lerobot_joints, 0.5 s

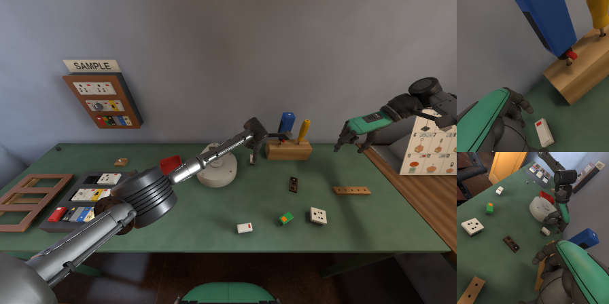R joints 76 59 -60 56 110 -95 -88, 522 -421 171, -2 -2 -100, 9 100 -2, 43, tips 15 7 125, 15 87 125, 7 44 74, -10 40 66, -22 39 59. L joints 65 -6 -63 56 21 -68 51, 611 -113 66, -1 -2 -100, -99 11 1, 41, tips 15 -8 125, 14 -84 125, 7 -43 74, -10 -41 66, -22 -39 59. Torso joints 259. Base. Head 0 38. Camera 133 0 536, 72 0 -70, 0 -100 0
{"right_j1.pos": 75.9, "right_j2.pos": 58.7, "right_j3.pos": -59.9, "right_j4.pos": 55.5, "right_j5.pos": 110.4, "right_j6.pos": -95.1, "right_j7.pos": -88.2, "right_grip.pos": 45, "right_thumb_x.pos": 14.8, "right_thumb_y.pos": 6.8, "right_thumb_z.pos": 124.7, "right_index_x.pos": 15.2, "right_index_y.pos": 86.5, "right_index_z.pos": 125.4, "right_middle_x.pos": 6.6, "right_middle_y.pos": 43.9, "right_middle_z.pos": 73.9, "right_ring_x.pos": -9.8, "right_ring_y.pos": 39.9, "right_ring_z.pos": 65.9, "right_little_x.pos": -21.5, "right_little_y.pos": 39.3, "right_little_z.pos": 59.4, "left_j1.pos": 64.8, "left_j2.pos": -5.9, "left_j3.pos": -63.3, "left_j4.pos": 55.9, "left_j5.pos": 20.7, "left_j6.pos": -68.4, "left_j7.pos": 51.4, "left_grip.pos": 43, "left_thumb_x.pos": 14.9, "left_thumb_y.pos": -7.5, "left_thumb_z.pos": 124.8, "left_index_x.pos": 14.5, "left_index_y.pos": -84.4, "left_index_z.pos": 125.4, "left_middle_x.pos": 6.5, "left_middle_y.pos": -43.1, "left_middle_z.pos": 73.9, "left_ring_x.pos": -9.6, "left_ring_y.pos": -40.6, "left_ring_z.pos": 66.4, "left_little_x.pos": -21.8, "left_little_y.pos": -39.5, "left_little_z.pos": 59.1, "t1.pos": 258.9, "forward.pos": 0.0, "left.pos": 0.0, "turn_left.pos": 0.0, "pan.pos": 0.1, "tilt.pos": 37.9}

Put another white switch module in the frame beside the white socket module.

{"right_j1.pos": 75.9, "right_j2.pos": 58.7, "right_j3.pos": -59.9, "right_j4.pos": 55.5, "right_j5.pos": 110.4, "right_j6.pos": -95.1, "right_j7.pos": -88.2, "right_grip.pos": 45, "right_thumb_x.pos": 15.2, "right_thumb_y.pos": 6.7, "right_thumb_z.pos": 124.7, "right_index_x.pos": 15.3, "right_index_y.pos": 86.6, "right_index_z.pos": 125.5, "right_middle_x.pos": 6.6, "right_middle_y.pos": 43.7, "right_middle_z.pos": 73.4, "right_ring_x.pos": -9.9, "right_ring_y.pos": 40.8, "right_ring_z.pos": 65.3, "right_little_x.pos": -21.3, "right_little_y.pos": 39.3, "right_little_z.pos": 59.4, "left_j1.pos": 66.1, "left_j2.pos": -4.6, "left_j3.pos": -70.8, "left_j4.pos": 53.2, "left_j5.pos": 25.3, "left_j6.pos": -62.9, "left_j7.pos": 54.2, "left_grip.pos": 35, "left_thumb_x.pos": 14.9, "left_thumb_y.pos": -10.4, "left_thumb_z.pos": 124.8, "left_index_x.pos": 14.5, "left_index_y.pos": -74.7, "left_index_z.pos": 125.4, "left_middle_x.pos": 6.5, "left_middle_y.pos": -43.5, "left_middle_z.pos": 73.2, "left_ring_x.pos": -9.6, "left_ring_y.pos": -40.6, "left_ring_z.pos": 66.5, "left_little_x.pos": -20.9, "left_little_y.pos": -39.5, "left_little_z.pos": 58.3, "t1.pos": 259.2, "forward.pos": 0.0, "left.pos": -0.1, "turn_left.pos": 0.0, "pan.pos": 0.0, "tilt.pos": 37.9}
